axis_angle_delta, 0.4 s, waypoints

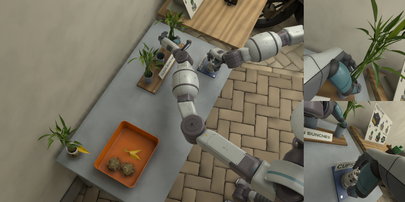R 678 -368 68, 1 -4 -100, 79 -61 3, 60, tips 21 18 153, 30 98 155, 6 99 155. L 982 -355 122, 32 -83 -46, -94 -34 -3, 51, tips 22 -22 153, 34 -93 155, 9 -94 154. Base. Camera 426 689 1598, 24 -37 -90, -82 -57 2

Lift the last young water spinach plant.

right position: 0.0 0.4 5.7; rotation: 0.75 -0.02 -0.67 0.8; thumb: 0.0 0.0 0.0; index: 0.0 0.0 0.0; middle: 0.0 0.1 0.0
left position: -2.7 5.6 1.5; rotation: -0.25 0.36 0.90 2.4; gripper: 5.1; thumb: 0.0 0.1 0.0; index: 0.0 0.0 0.0; middle: 0.0 0.0 0.0
base: 0.0 0.0 0.0
